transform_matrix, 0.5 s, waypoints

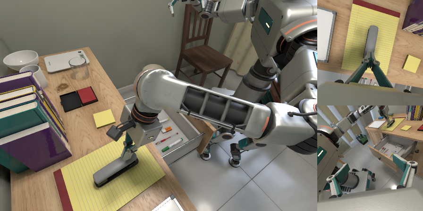R 530 -31 1084, -31 83 -47, 95 23 -23, 144. L 614 696 875, 25 20 -95, 74 -67 6, 0. Camera 499 895 1347, 10 -67 -73, -97 -22 7
right matrix: 0.080 0.948 -0.309 0.530 0.515 0.226 0.827 -0.031 0.853 -0.226 -0.470 1.084; gripper: 0.144
left matrix: 0.621 0.742 0.253 0.614 0.716 -0.668 0.203 0.696 0.320 0.055 -0.946 0.875; gripper: 0.000

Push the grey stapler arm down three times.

right matrix: 0.079 0.948 -0.309 0.529 0.515 0.226 0.827 -0.031 0.853 -0.224 -0.471 1.085
left matrix: 0.621 0.742 0.254 0.613 0.716 -0.668 0.200 0.695 0.318 0.058 -0.946 0.866
